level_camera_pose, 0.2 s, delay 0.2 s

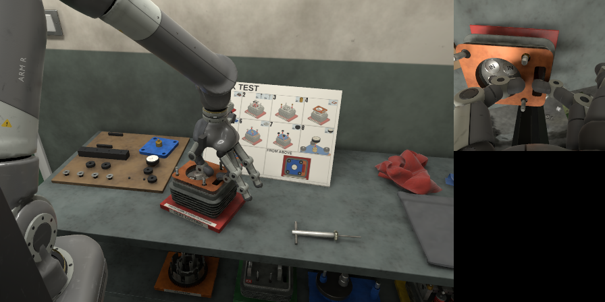R -32 508 707, -2 100 2, 86 2 -50, 10, tips 0 -19 158, 30 112 166, 0 14 159, -30 112 167. Base. Camera 622, 0 52 86, 100 0 0
R492627427498600502586502450010t500500500i500500500m500500500r500500500 B500500500

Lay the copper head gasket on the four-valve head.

R492628427498600502586503450000t500503498m500497499
